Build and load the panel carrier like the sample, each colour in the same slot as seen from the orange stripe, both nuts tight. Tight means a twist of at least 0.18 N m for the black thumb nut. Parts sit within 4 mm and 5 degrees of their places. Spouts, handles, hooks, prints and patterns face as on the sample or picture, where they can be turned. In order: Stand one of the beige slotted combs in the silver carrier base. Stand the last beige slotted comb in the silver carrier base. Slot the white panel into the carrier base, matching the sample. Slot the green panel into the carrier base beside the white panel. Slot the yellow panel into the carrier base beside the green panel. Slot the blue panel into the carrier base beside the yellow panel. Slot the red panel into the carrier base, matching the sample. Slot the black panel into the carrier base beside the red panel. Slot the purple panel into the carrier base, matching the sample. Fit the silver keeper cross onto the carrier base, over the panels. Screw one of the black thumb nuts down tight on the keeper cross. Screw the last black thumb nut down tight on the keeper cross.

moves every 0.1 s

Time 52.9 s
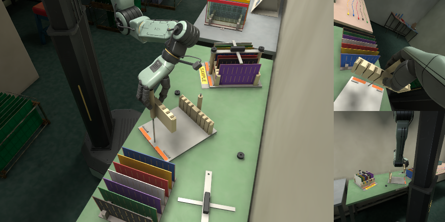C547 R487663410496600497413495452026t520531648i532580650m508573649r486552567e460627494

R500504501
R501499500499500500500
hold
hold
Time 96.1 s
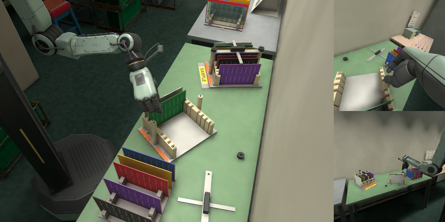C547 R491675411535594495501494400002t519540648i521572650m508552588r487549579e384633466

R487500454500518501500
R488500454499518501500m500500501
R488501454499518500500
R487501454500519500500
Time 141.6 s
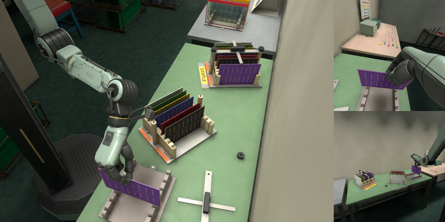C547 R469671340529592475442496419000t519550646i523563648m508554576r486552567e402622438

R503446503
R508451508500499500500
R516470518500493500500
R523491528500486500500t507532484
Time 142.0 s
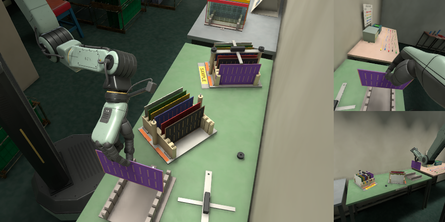C547 R473652344530592476446496416000t519550646i523563648m508554576r486552567e404621439

R529505535500482500500
R532509539500482500500
R533511540500482500500
R534511539500481500500
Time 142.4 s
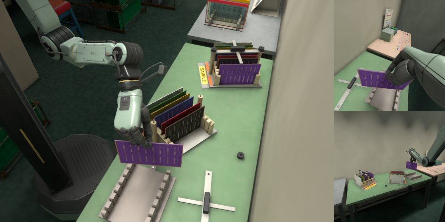C547 R487655361535593484470495405000t520550646i523563648m508554576r486552567e402625447

R534511539500482499500
R534511539501482499500
R534511540501481499500
R534511540500482499500
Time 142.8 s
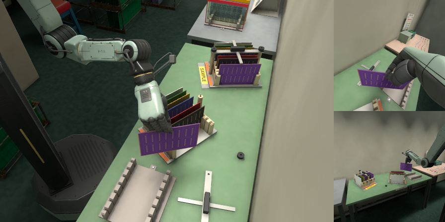C547 R502660379538592495498495400000t520550646i523563648m508554576r486552567e402626452

R533511540500482500500
R533511539501482500500
R533510537501482499500
R530509534500484499500
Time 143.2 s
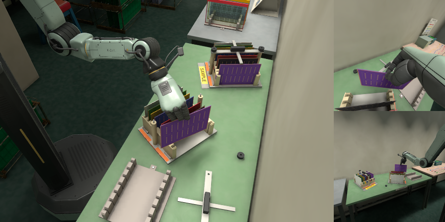C547 R517665397537593505526495403000t520550646i523563648m508554576r486552567e405625455

R523507526500488499500
R515504517501492499500
R507501508501496500500
hold
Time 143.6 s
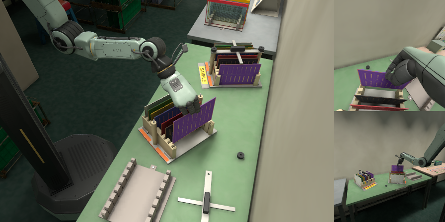C547 R524668405536593510538495408000t520550646i523563648m508554576r486552567e407624456

hold
R500500500500500499500
hold
hold
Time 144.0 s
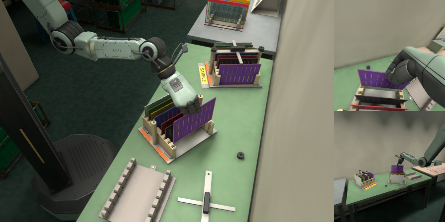C547 R524668405537592510538495408000t520550646i523563648m508554576r486552567e407624456

R499499500
hold
R500502500
R501506500500501500500
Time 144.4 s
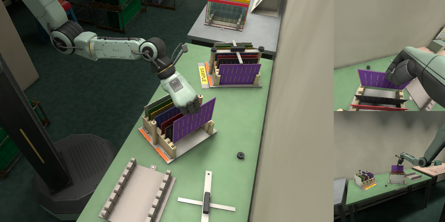C547 R524668405537592510538495408000t520550646i523563648m508554576r486552567e407624456

R501509501
R500510501
R500510500
R499510500
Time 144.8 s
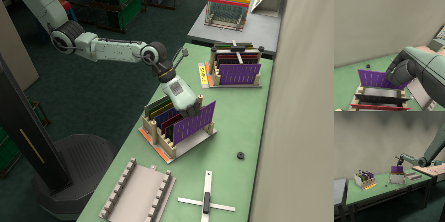C547 R525673406537592510537495407000t520550646i523563648m508554576r486552567e407624456

R499506500
R500502500t508532483
R500500500
hold
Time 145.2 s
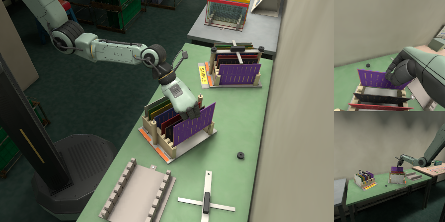C547 R525675405537592510537495407000t520549646i523563648m508554576r486552567e407624456

hold
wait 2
R499500501
hold
hold
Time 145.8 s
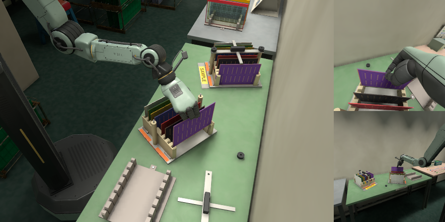C547 R524675406537592510537495407000t520550646i523563648m508554576r486552567e407624456

hold
R500505501499500499500
R499512501498500499500
R498519501
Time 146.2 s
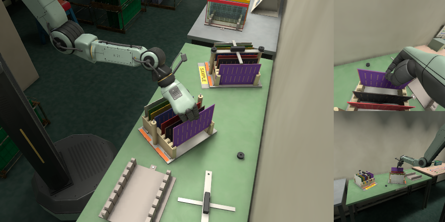C547 R524679406538592509537493407000t520550646i523563648m508554576r486552567e407625456

R499522501
R500522501
R500519500t506525489i505476488
R500514500t502509497i501491497
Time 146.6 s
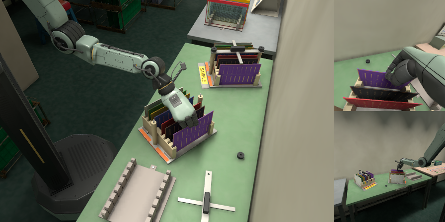C547 R524688406538592509537493407000t520549647i522563648m508554576r486552567e407624456

R499509500t500499500i501500500
R499504500i500501500
hold
hold
Ri500499499
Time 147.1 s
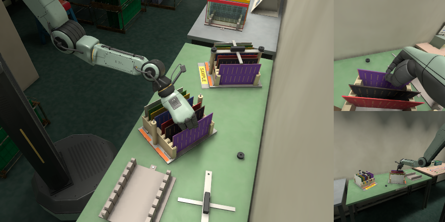C547 R524690406538592509537493407000t519547647i522565649m508554576r486552567e408624456

Rt501499499i500500499
R500498500i500501499
R500496500
R500491500
R499485499499499500500t500495502i499505502m500499513r501496512
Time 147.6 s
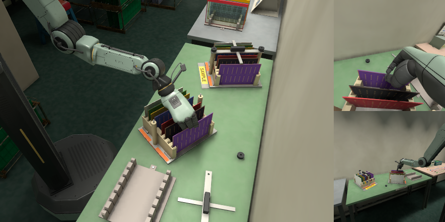C547 R524688406538592508537493407000t520546646i522566648m508554576r486552567e407624456

R499480495499497501500t500502500i500498500m500499511r501497510
R499479490498494504500t501507499i501493498m500500503r500499505
R499481485497490506500t500503499i500497498m500500501r500500501
R498486481496487507500t499490501i498511501m500500502r500500502
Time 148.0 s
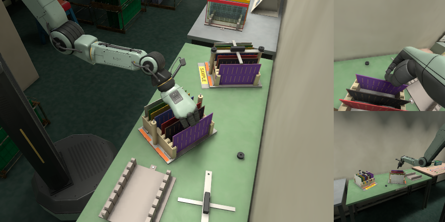C547 R523679402532594509546492412000t520548646i522564647m508553585r486549576e408624454

R498488481496487507500t499482502i497517502r500499503
R498488482497488506500i498515502m500500503
R498491487498491505500t500491501i499508501r500500501
R499495492498494504500
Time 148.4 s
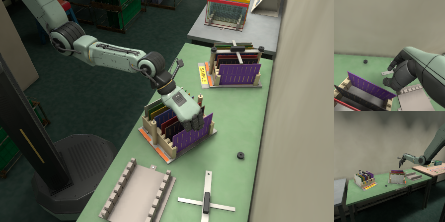C547 R522675394522597509562493422017t519531648i520582650m508552589r487548579e410621449

R500498496
hold
hold
hold
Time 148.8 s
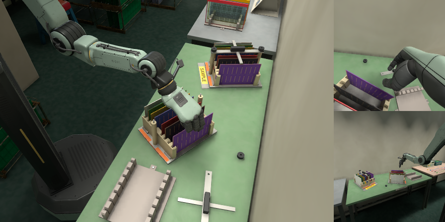C547 R522674393520598508564494423019t519529648i520582650m508552590r487548580e411621448

B503500499
B511500494
B522500486
R502501501 B532499479
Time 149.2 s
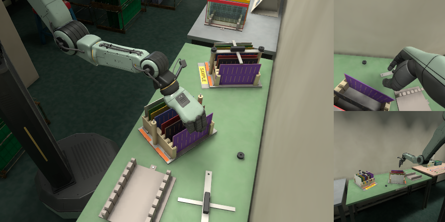C547 R525674392520598508561493421019t519529648i520582650m508552590r487548580e415621449

B541499474
R502501500 B549499471
B554498468
B555498465
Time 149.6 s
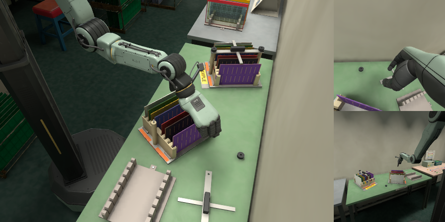C547 R537674386521598505553493416019t519529648i520582650m508552590r487548580e432621453

B554498467
B551498470
B546499473
B539499477
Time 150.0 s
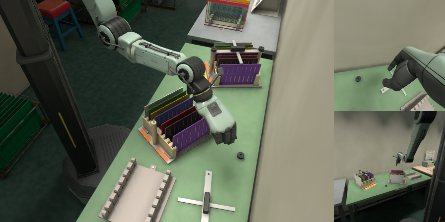C547 R549674380521598504546494411019t519529648i520582650m508552590r487548580e450621457

B529499482
R498499500 B518500489
B507500496
hold
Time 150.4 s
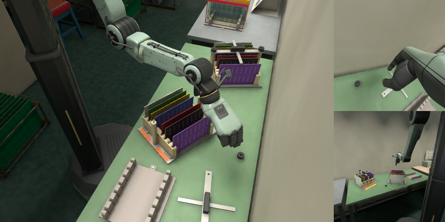C547 R552674377521598503543494410019t519529648i520582650m508552590r487548580e458621457

hold
hold
hold
hold
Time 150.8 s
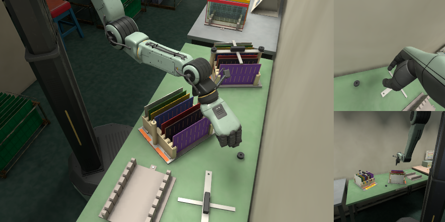C547 R552674377521598503543493410019t519529648i520582650m508552590r487548580e458621457

R500501500
R499505500e500506500
R499511500e500513500
R500517500e500518500
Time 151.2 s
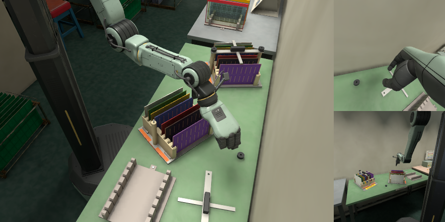C547 R551678377521598503543493410019t519529648i520582650m508552590r487548580e458623457

R501522500e500520500
R501527500e500521500
R500525500e500521500
R499521500e500521500
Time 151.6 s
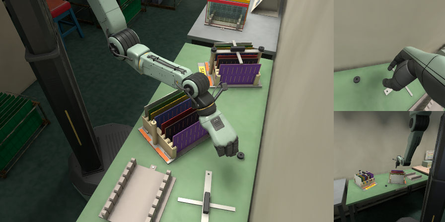C547 R552689377521598503543493410019t519529648i520582650m508552590r487548580e458633457

R499519500e500521500
R500520501e500521500
R500520501e500520500
R500520500e500519500
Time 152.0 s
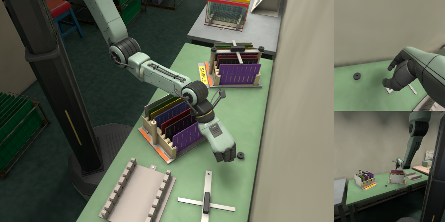C547 R552698377521598503543493410019t519529648i520582650m508552590r487548580e458642457

R500520500e500519500
R500519500e500520500
R500519500e500520500
R500519500e500520500
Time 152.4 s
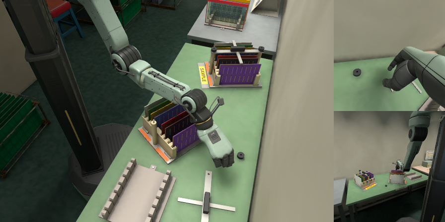C547 R552707377521598503543493410019t519529648i520582650m508552590r487548580e458651457

R500519500e500520500
R500518500e500520500
R500516500e500520500
R500511500e500518500
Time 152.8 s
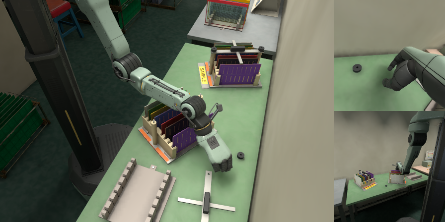C547 R552715377521598503543494410019t519529648i520582650m508552590r487548580e458660457

R500505500
hold
hold
hold
hold
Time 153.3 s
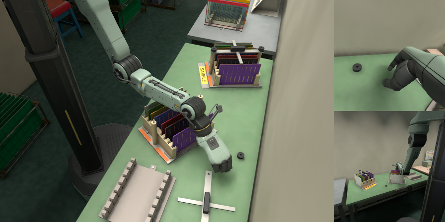C547 R552715377521598503543493410019t519529648i520582650m508552590r487548580e458662457

R498499497499497501500
R496498493497494502500
R494496487495491504500
R492495482494488506500
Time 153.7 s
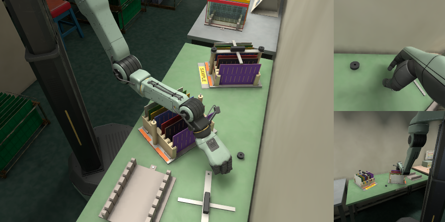C547 R550715374517598500551491414019t519529648i520582650m508552590r487548580e457661455

R491495479493486506500
R490495479492485506500
R490494479492484506500
R490494479492484506500
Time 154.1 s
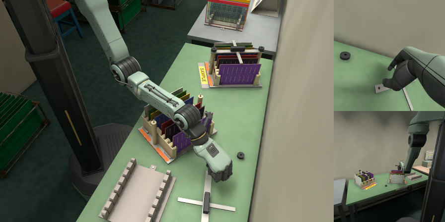C547 R545712364509599492570488430019t519529648i520582650m508552590r487548580e457659449

R490495479492484507500
R490494478492485507500
R490494479492485507500
R489495479492484506500
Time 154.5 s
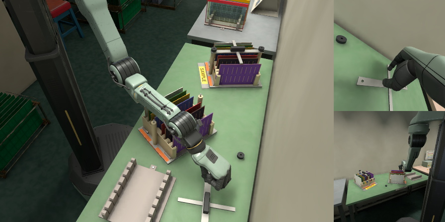C547 R541710354501598480586489450019t519529648i520582650m508552590r487548580e457655443

R489495479492484506500
R490495480492485507500
R492497484493486506500
R494501488494487505500
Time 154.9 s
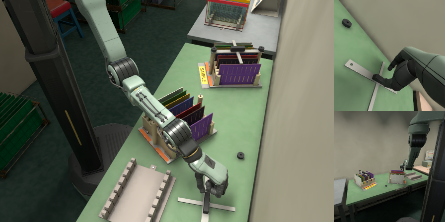C547 R536708345498595469596493473019t519529648i520582650m508552590r487548580e457651436

R495508491496492503500
R496512493
R497510497
hold
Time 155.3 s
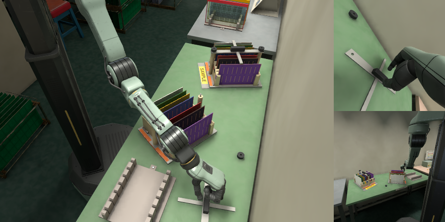C547 R534712341498594466598495480019t519529648i520582650m508552590r487548580e457648433

hold
hold
R501504501
R501509500
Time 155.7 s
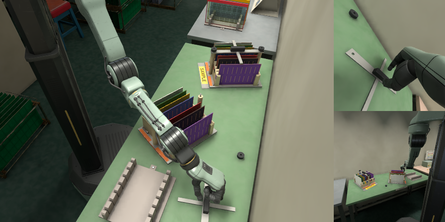C547 R535713341498594466598495480019t519529648i520582650m508552590r487548580e457648433

R500513500
R500514500t500502500i500499500
R500512500t500505500i500496500
R500509500
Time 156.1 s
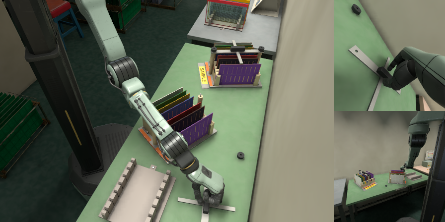C547 R535719341498594466598495480015t519533648i520580650m508552590r487548580e458647432

R500505501t500502500i500498500
Rt501509498i502491498m500500498r500500498
Rt500501500i500499500m499500500r500500501
Rt500505499i500495499m500500499r500500499
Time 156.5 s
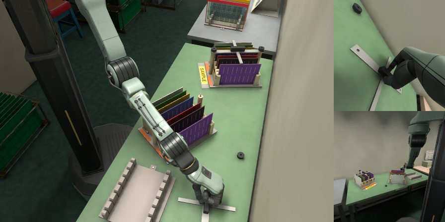C547 R535719341498594466598495480008t520537648i521575649m508552589r487548579e458647432

Rt501511497i502489497m500500497r500500497
Rt502521493i504479493m500500496
Rt502520493i503480493m500500496r500500496
Rt502520493m500500496r500500497
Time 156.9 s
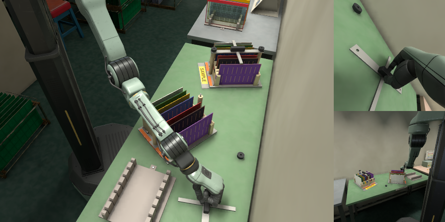C547 R535720341498594466598495480003t520540647i522572649m508553584r487548575e458647432

Rt502521493i503481493m500500496r500500497
Rm500500496r500501497
Rm500500496r500501497
hold
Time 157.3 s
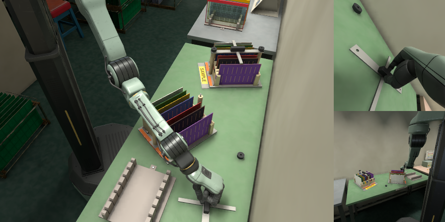C547 R535719341498594466598495480003t520540647i522572649m508553579r487549571e458647432

R500498500t502520493m500501497r500501497
R500492500
R500482501
R499467503m500501499r500502499
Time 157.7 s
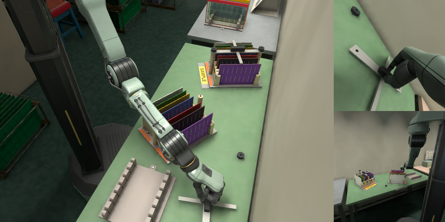C547 R535714342498594466598495480003t520540647i523572649m508554577r487550568e457648433

R498456506
R497453512
R496454517
R494459523500502501500
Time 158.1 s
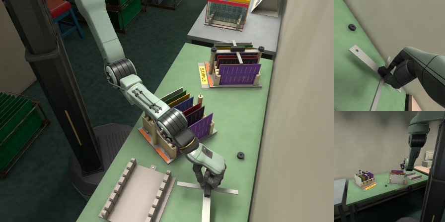C547 R533695348498594465598494480004t520540647i523572649m508555576r487552568e455653438

R493463528500505501500
R491469535501510500500
R490474539501515500500
R489479543500516501500
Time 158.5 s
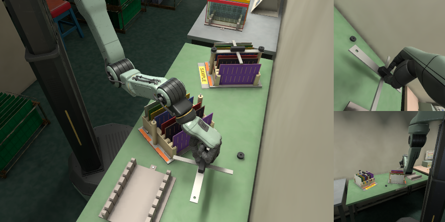C547 R529682363493594466593494463004t520540647i523572649m508555576r487552568e452660449

R488483547500515501500
R487486549501514501500
R487487550501513501500
R487487550500513501500
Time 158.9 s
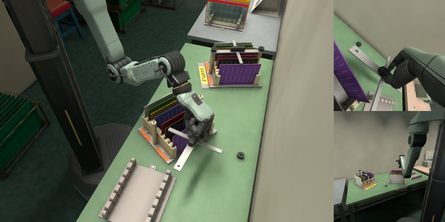C547 R522676385486594468583494445004t520540647i523572649m508555576r487552568e449667463

R487487550500513501500t503520493
R487487550501513501500
R487487549501513501500
R487487549501513501500
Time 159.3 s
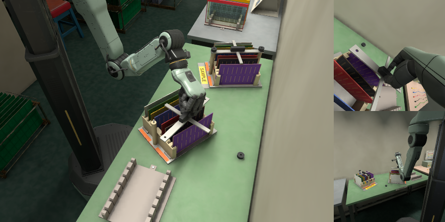C547 R516670407480594472571494430004t520540647i523572649m508555576r487552568e446671474

R487488549501513501500
R489496543501511501500
R491506535501509501500
R494513522501506501500
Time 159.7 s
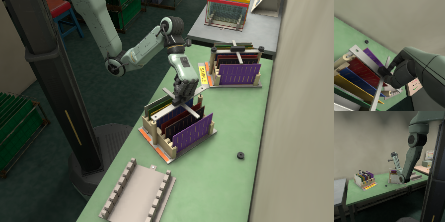C547 R511671424476594475560494420004t520540647i523572649m508555576r487552568e443673482

R497516511
R499512503
hold
hold
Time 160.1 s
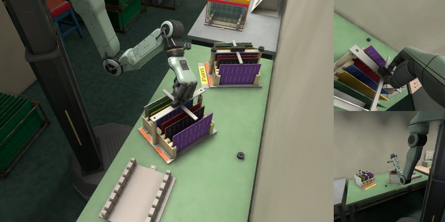C547 R511675426475594476559495419004t520540647i523572649m508555576r487552568e440674484

R500499501
R500501501499501500500t504520493
R499503500498502500500
R499504500499502500500
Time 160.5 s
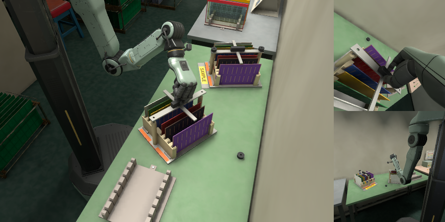C547 R511676426474593475557494418004t522540647i523572649m508555576r487552568e439674484

R499504501
R499504501
R499505500499500500500
R500506500
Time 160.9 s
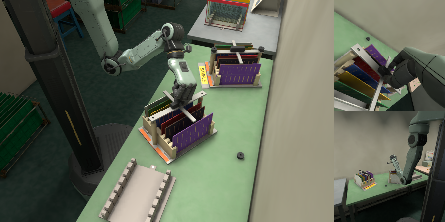C547 R511677426475593475557493418004t521541647i522572649m508555576r487552568e438674485

R500499500
hold
hold
hold
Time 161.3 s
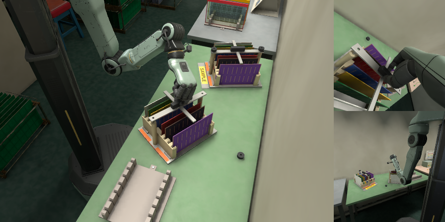C547 R511677426474593475557493418004t522540647i522572649m508555576r487552568e438674485

hold
hold
R500497500
R500494500
